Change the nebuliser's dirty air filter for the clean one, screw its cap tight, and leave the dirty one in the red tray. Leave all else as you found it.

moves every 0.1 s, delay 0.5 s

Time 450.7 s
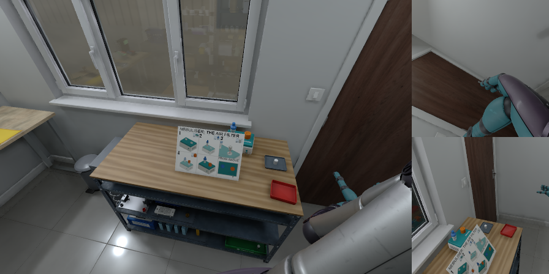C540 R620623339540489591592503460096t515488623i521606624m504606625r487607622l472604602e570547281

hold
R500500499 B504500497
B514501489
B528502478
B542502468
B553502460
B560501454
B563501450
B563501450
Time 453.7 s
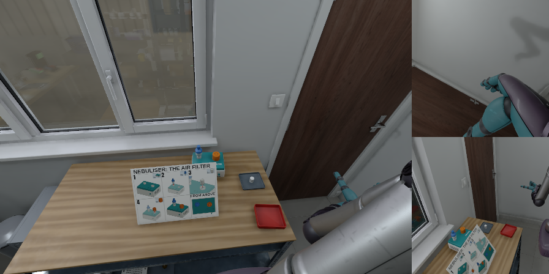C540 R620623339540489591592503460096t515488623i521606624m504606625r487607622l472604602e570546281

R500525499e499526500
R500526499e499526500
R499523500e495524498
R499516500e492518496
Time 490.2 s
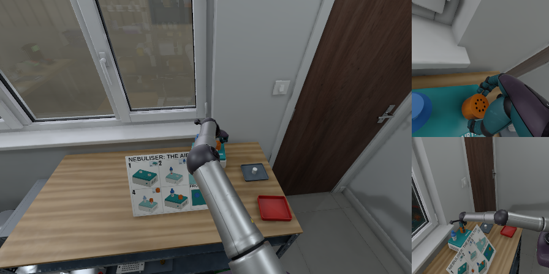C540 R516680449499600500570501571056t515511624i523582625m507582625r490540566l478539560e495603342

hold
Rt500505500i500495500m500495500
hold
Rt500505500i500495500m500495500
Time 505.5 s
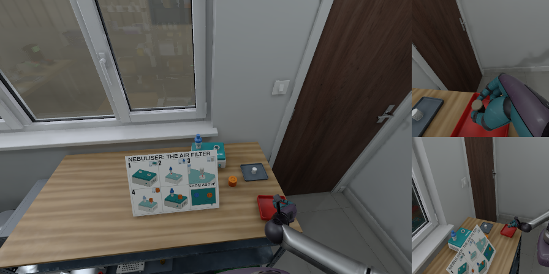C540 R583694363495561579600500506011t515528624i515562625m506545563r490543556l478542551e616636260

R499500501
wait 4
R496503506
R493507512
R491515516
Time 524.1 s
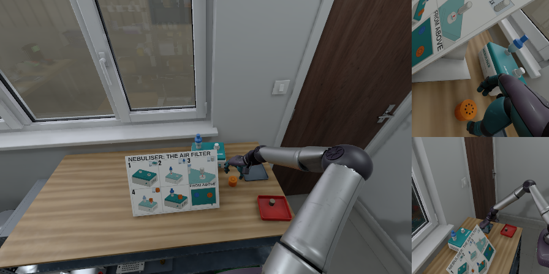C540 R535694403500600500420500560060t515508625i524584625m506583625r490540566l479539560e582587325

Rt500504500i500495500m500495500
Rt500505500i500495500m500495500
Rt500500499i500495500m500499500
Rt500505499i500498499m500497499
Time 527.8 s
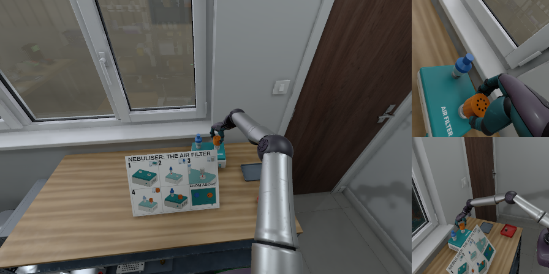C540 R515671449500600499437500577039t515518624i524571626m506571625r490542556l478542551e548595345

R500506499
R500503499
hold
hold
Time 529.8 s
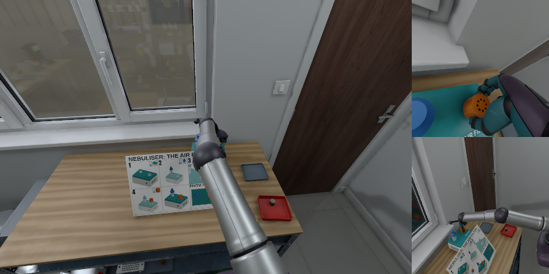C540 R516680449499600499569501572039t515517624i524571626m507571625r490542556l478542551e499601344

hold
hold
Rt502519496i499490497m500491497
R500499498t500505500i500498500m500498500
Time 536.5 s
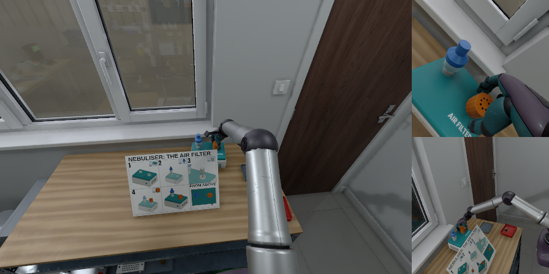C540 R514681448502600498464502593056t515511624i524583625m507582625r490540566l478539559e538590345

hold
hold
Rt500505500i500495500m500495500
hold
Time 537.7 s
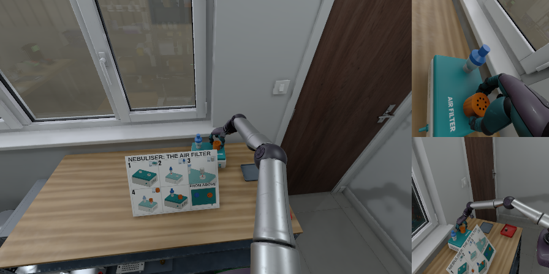C540 R515680449500600500422500563044t515517624i524576626m507576625r490540566l478539559e548606349

R500501498500557499500t504529492i499484497m500485496r500500497
R501500498500558499500r500500497l500500498
R501500498501559499500l500500498
R501499499501562499500i498484496r500500497l500500498
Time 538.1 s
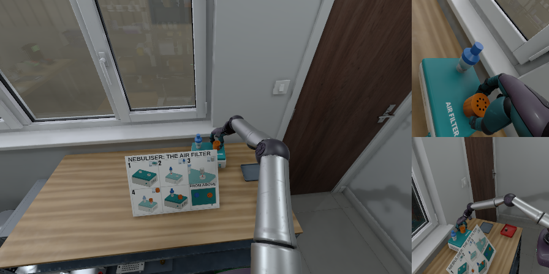C540 R515681448500600499441501581041t514518624i524574626m506574625r490540565l479539558e547600347

R500499499501562498500
R499498500500560498500t502528492r500501497l500501498
R499498500500555498500
R499499499500542499500
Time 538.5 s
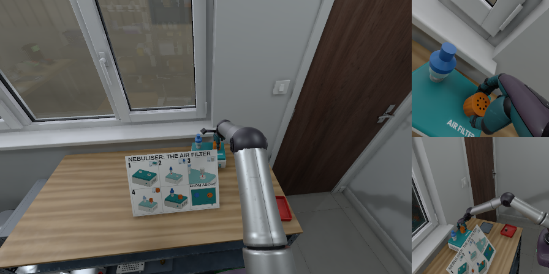C540 R515681448499600498504502600039t515520624i525574626m506574625r490540561l479540556e526586344

R499499499500525499500t503530492i498486497m499487496r499501498l500501498
hold
hold
Rt505530492r500502499
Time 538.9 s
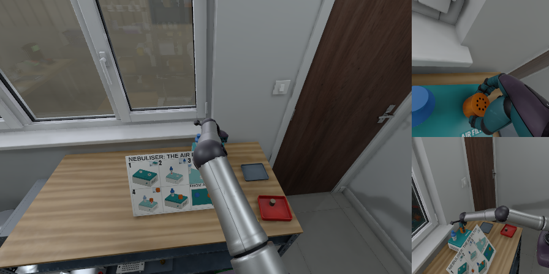C540 R516681449499600499562501579039t515519624i525573625m507573625r491540559l479540554e500596342

hold
Rt503521495i499490498m500490497r500501500
Rt501506499i500497499m500497499r500499500
Rt500499500i500501500m500501500
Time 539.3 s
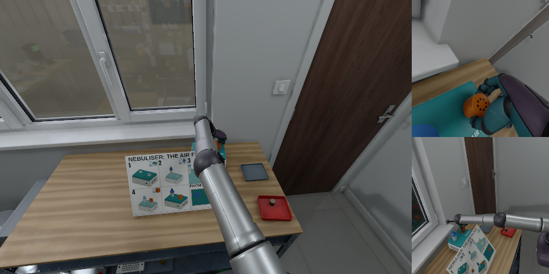C540 R515681448500600499586500550039t513519624i524573625m506573625r490542556l478542551e499609345

Rt500497500i500503500m500503500
R501499499501496500500t500495500i500505500m500505500r500499501l500500501
R501499498501481500500t501492500i500510500m500509500r500500503l500499501
R502499498500466500500t501494500i500507500r500499504l501498505
R502499497500452501500t501498500i500503500m500504500r500499507l500499503
R502499497500444501500l501499505
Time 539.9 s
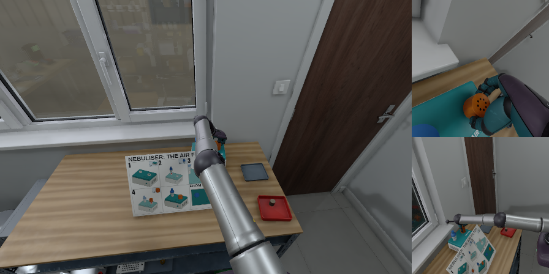C540 R515681449500600499586500550041t514518624i524574625m506573626r490542556l478542551e500610346

R502500498500440501500r500500504l500499504
R501500498501440500500r500500502
R500499499501442501500r500500502
R500497500501442501500l501500501
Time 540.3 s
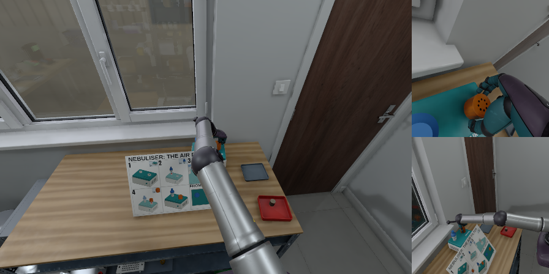C540 R515681449500600499576500565057t514510624i524583625m506582626r490541558l478541553e498603343

R501496500501442501500
R502495501501439502500
R504495501501442502500
R505497500501459502500
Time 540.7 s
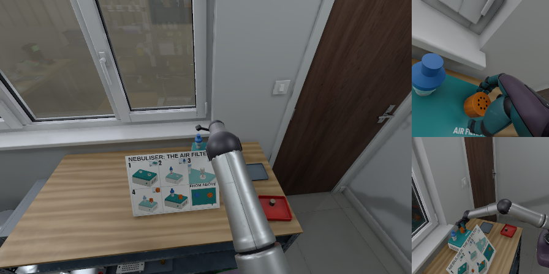C540 R515681448500600498528502596057t515511624i524583625m506583626r490540564l479539558e513588343

hold
hold
hold
hold
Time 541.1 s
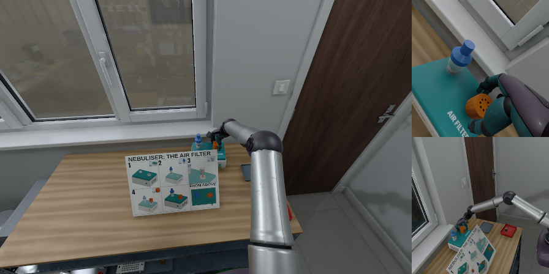C540 R514681448502600499454502589057t515511624i524582625m506583626r490540566l479539559e542593346

Rt500501500i499499500m501498500
Rt500505500i499495500m501495500
Rm500494500
Rt500505500i500495500m500494500
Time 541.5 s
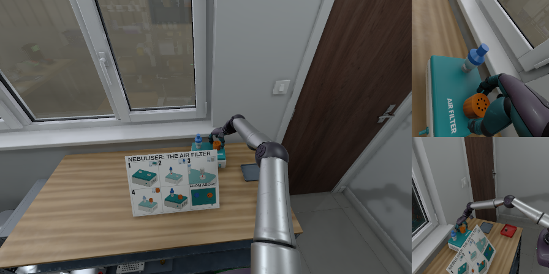C540 R515681448501600500426500567057t515511624i524582625m506583626r490540566l479539559e548604348

Rt500504500i500495500m500494500
Rt500504500i500495500m500494500
R500499499500504500500t500504500i500495500m500499499
R500499499500522500500t501504500i500498500m500496499
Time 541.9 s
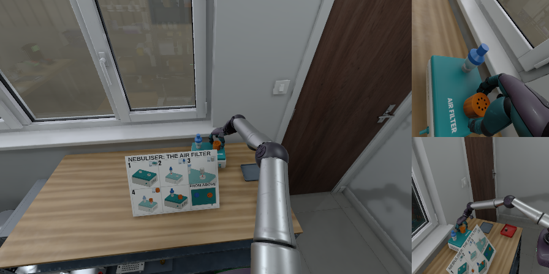C540 R515681448500600500426500567052t515513624i523580625m507580626r490540566l479539559e548604348

R500500498499541500500t501516497i500493498m500492497r500500498l500500498
R500500498500554500500t503526493i499489497m499487496r500500497
R501500498500558500500t503529492i499487497m499486495l500500497
R501500498501559500500t504529492i498486497m499484495r500500497
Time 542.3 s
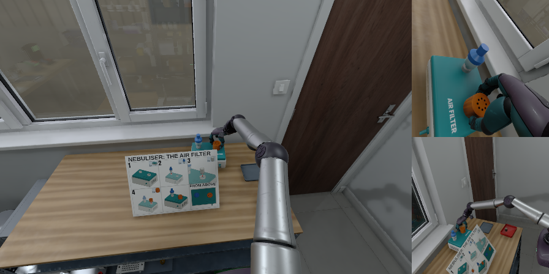C540 R515681448500600500426500567043t515517624i523575626m506575626r490540566l479539559e548604348

R501500498500558499500i498485497r500500497l501501498
R501499499500559499500l501501498
R501498499500562499500t503527493r500500497l500501498
R501498499501561498500
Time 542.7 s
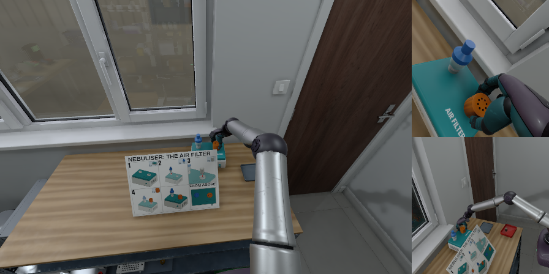C540 R515681448500600499462501593040t514519624i524573625m506574625r490540564l479539557e543593346

R500498499501556498500r500501497l500500498
R500498499500549498500
R500498499500540499500t501529492i498486497l500501498
R501498499500525499500r499501498
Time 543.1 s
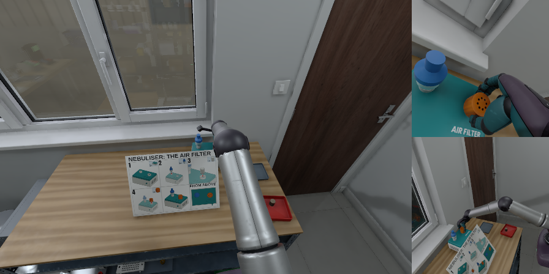C540 R515681448498600498529502596039t516520624i524574625m505574625r490540561l479540555e514587343

R501498498
hold
hold
Rt503525494i499488497m501487496r500501500
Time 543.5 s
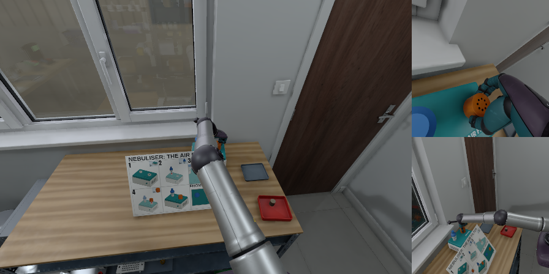C540 R516681448499600499577501564039t515519624i524573625m505573625r491541558l479540553e498603343

Rt501511498i499495499m500495499
Rt500499500i500501500m500501500r500499500
R501498498500497500500t500497500i500503500m499503500r500499500
R501499499500485500500t500496500i500504500m500504500
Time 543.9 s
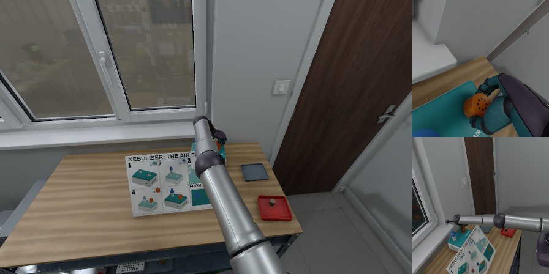C540 R515681448500600499589500546040t514519624i524573625m506574626r490542556l478541551e500612346

R501499498500471501500t500492500i500509500m500509500r500500503l500499501
R502499498500460501500t500494500i500507500m501506500r500499504l500498505
R502499497500449501500t501497500i500504500r500501505
R502500498500441500500r500499506l500499503
R501501498501439500500l501500502
R500500499501440501500l501500502
R499498499501442501500r500500502
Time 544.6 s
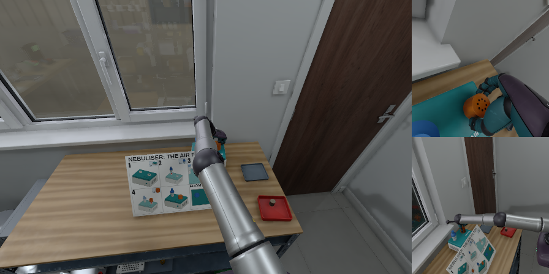C540 R515681449500600499582501558050t514514624i524578625m505579626r490541557l478541552e499606344

R500496500501443502500l500500502
R501495501501443502500l500500502
R502495501501442502500
R504496501501444502500
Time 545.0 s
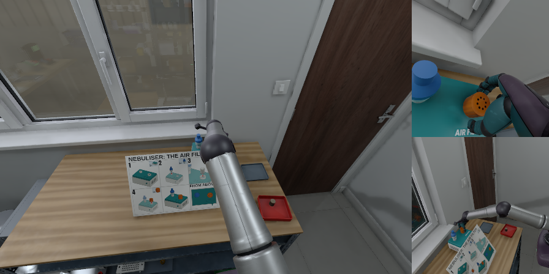C540 R516681448500600498531502595057t515511624i524582625m506582626r490540564l478539556e508589342

R505498500501459502500
R505500499500477502500
hold
hold
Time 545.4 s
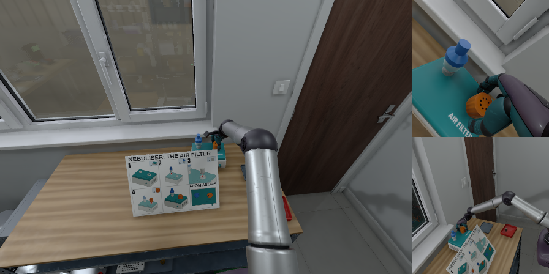C540 R514682448501600498465502594057t515511624i524582625m506582626r490540566l478539559e538590345

R500499498
hold
Rt500505500i500495500m500494500
hold
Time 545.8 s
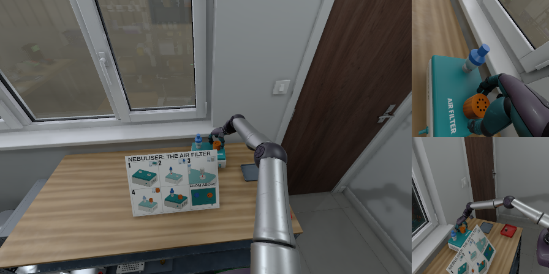C540 R514681448501600500424501565057t515511624i524582625m506582626r490540566l479539560e547606348

Rt500505500i500495500
R501499498500501500500t500504500i500495500m500494500
Rt500504500i500495500m500494500
Rt500504500i500495500m500499500
R500499499500509500500t500499500i500499500m500498499
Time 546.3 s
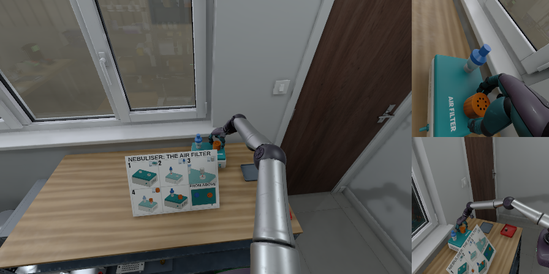C540 R515681448500600499422500562055t515512624i524582625m506581626r490540566l479539560e548607349

R500499499500527500500t501509499i499495499m500493498r500500499l500500499
R500500498500544500500t502520496i498490498m500488496r500500497l501500497
R500500497500554499500t503530492i498486497m499485495
R501500497500557499500r500500497
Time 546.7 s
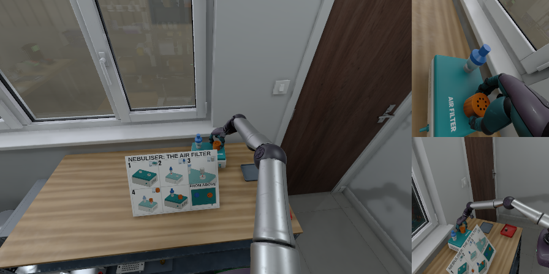C540 R515681448500600499422500563043t515517624i524575625m506575626r490540566l479539560e548607349

R501500497500558499500i499485497m500484495r500500497l501500498
R501500498501558500500l500500498
R501500498501560499500r500500497l500500498
R501499499500562499500r500500497l500500498
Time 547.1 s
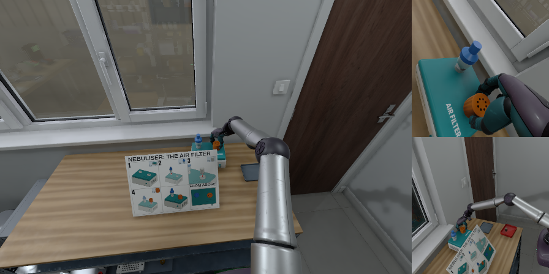C540 R515681448500600499440501580041t515518624i524573625m506574625r490540565l479539558e547598347

R500498499500562498500
R499498499500558498500t501528492r500501497l500501498
R499498499500551498500
R499499499500535499500
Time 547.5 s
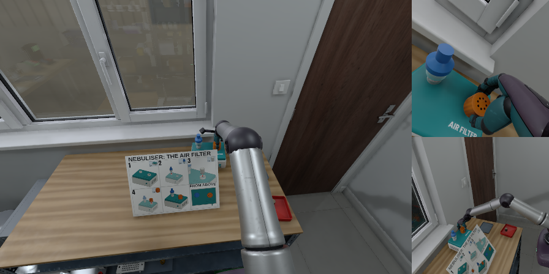C540 R515681448499600499511501599039t515520624i525574625m507574625r490540561l479539555e523586344

R500499498i497486497r500501499l500501499
R500498498500506500500
hold
Rt504528492r499501499l500501499
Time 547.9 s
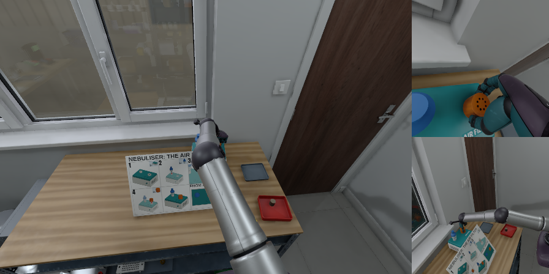C540 R516681448499600499567501574039t516519624i525573625m507573625r490540558l479540553e499598342

hold
Rt502515497i499493498m499492498r500501500
Rt499500500i500499500m500499500r501499501l500499501
R501499499t499498500i500502500m500502500
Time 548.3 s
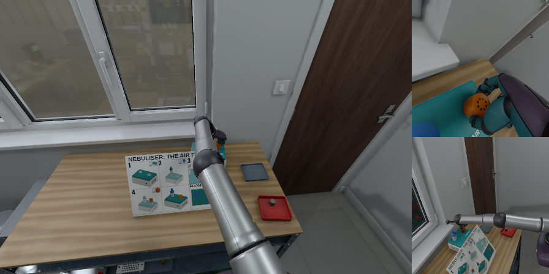C540 R515681448500600499586500551039t514519624i524573625m507574625r490541557l478541552e499609345

Rt499496500i500504500m501504500
R502499499500491500500t500491500i500509500m500509500r500499502l500500501
R502499499500475500500t501493500i499508500m500509499r499499504l501498503
R502499498500460500500t501496500i499505500m500504499l501498506
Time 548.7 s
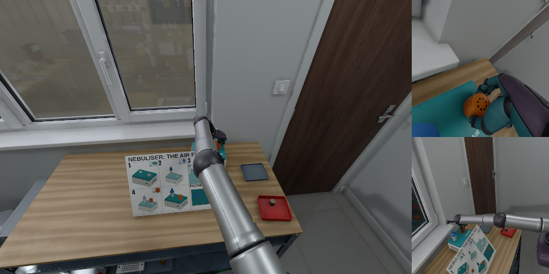C540 R515681448500600499586500551040t515519624i524573625m506574626r490542556l478542551e499609345

R501499497500448501500r499500506l501499505
R502500497500442501500t500501500i500499500
R502500498501440501500l500500502
R501500499501441501500r500500502l500500502
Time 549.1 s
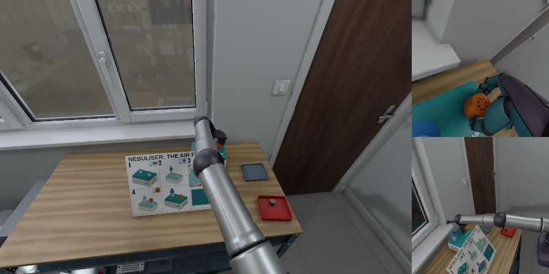C540 R515681449500600499584500555053t514513624i524580626m507581626r491541558l478541552e499609345

R500498500501442501500
R500496501501442501500
R501495501501441502500r500500501
R502495501501439502500
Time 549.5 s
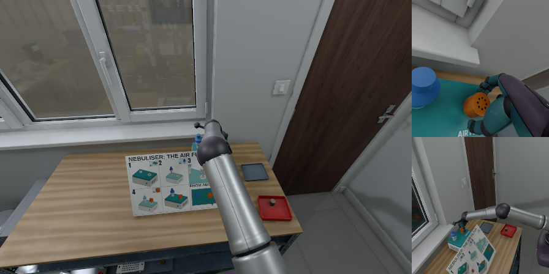C540 R515682448500600498539502592057t515511624i524583626m507583625r490540564l479539558e503593342

R504496500501448503500
R505498500501467502500
hold
R503499498
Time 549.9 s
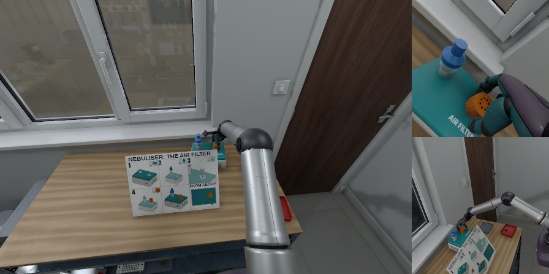C540 R514682448501600498472502596056t515511624i524582626m507583625r490540565l478539559e531588345

hold
hold
hold
hold
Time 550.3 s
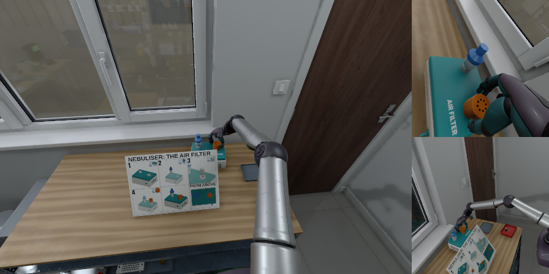C540 R514681448501600499428501569056t515511624i524582626m507583625r490540566l478539560e547603348

Rt500505500i500495500m500495500
hold
Rt500505500i500495500
Rt500504500i500494500m500495500
R500500499500501500500t500504500m500495500
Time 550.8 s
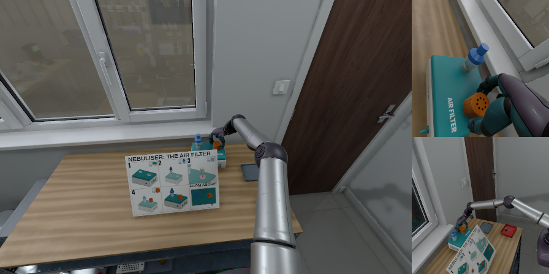C540 R515681448500600499425500567056t515511624i524582626m507583625r490540566l478539560e548605348

R500500499500504500500t500504500i500499500
R500500498500522500500t500499500m500499500
R500500498500541500500t501510499i499494499m499496499r500500499l501500499
R500500497500555500500t502521496i499488498m499491498r500500497l501500497
R500500497500558499500t503529492i498484496m499487496
